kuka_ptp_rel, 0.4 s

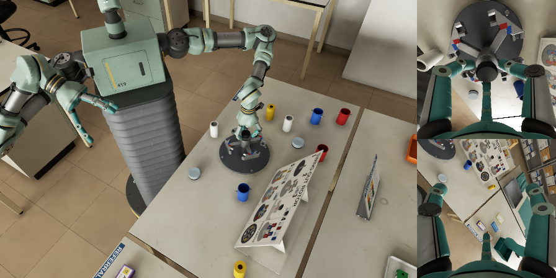R joints 82 43 -30 141 -124 113 -106, 384 -103 523, 48 61 -63, 87 -39 29, 142, tips 0 -82 147, 71 41 147, -71 41 147. L joints 50 85 -72 124 101 -88 -59, 315 424 152, 0 -1 -100, 59 81 -1, 49, tips 0 33 145, 27 -17 146, -28 -16 146. Torso joints 480. Base. Camera 1075 33 1159, -61 17 -78, 32 95 -4

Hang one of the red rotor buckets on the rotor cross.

L: PTP_REL {A1 0.93, A2 0.39, A3 0.61, A4 0.38, A5 1.67, A6 -1.43, A7 0.30}
L: GRIP(55.8)
L: SET_index({index_x -0.5, index_y 0.6, index_z 1.1})
L: SET_middle({middle_x 0.3, middle_y -0.1, middle_z 1.1})
